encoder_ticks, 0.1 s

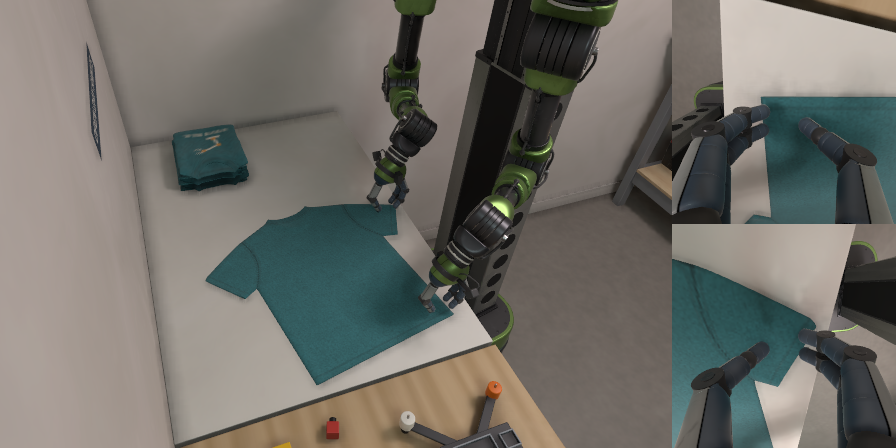R joints -60 -22 129 -34 -86 -124, 267 -17 837, 0 0 -100, -100 1 0, 32, tips 0 -25 145, 12 24 146, -12 24 146. L joints 29 -22 130 22 -74 146, 351 327 837, 0 0 -100, 100 -9 0, 32, tips 0 25 145, 12 -24 146, -12 -24 146. Torso joints 612. Base. Camera 953 839 1791, -38 -62 -69, -86 50 2
1362,1803,3520,1660,1064,639,32,0,-25,145,12,24,146,-12,24,146,2380,1794,3527,2298,1204,3713,32,0,25,145,12,-24,146,-12,-24,146,612,0,0,2048

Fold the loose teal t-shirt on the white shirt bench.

1366,1795,3499,1660,1093,652,32,0,-24,145,12,24,146,-12,24,146,2376,1791,3501,2300,1233,3705,32,0,25,145,12,-24,147,-12,-24,146,612,0,0,2048
